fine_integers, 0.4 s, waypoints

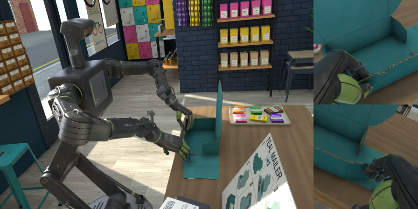R 476 -150 877, 1 35 -94, 100 5 2, 62, tips 15 9 124, 21 85 126, 4 86 125, -13 86 122, -27 87 109. L 494 55 879, 1 -37 -93, -100 1 -2, 0, tips 16 -44 122, 20 -56 125, 4 -55 124, -12 -55 121, -27 -55 109. Base. Camera 662 -1068 1523, -24 89 -40, 97 21 -12
47605,-15001,87687,-19783,-20914,-3787,6195,1475,865,12423,2080,8496,12554,415,8624,12460,-1290,8570,12151,-2748,8704,10925,49396,5499,87883,20048,-20326,4052,0,1605,-4354,12182,2009,-5557,12453,424,-5539,12360,-1249,-5474,12125,-2697,-5450,10879,0,0,0

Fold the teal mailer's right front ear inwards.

51099,-12156,87749,-19798,-20972,-3754,5657,1516,1481,12421,2085,8306,12559,414,8721,12572,-1273,8380,12151,-2757,8599,10922,49141,5455,86729,20055,-20271,3803,0,1831,-6675,10945,1971,-3909,11741,453,-4927,12089,-1173,-5194,11982,-2702,-5440,10878,1,7,11
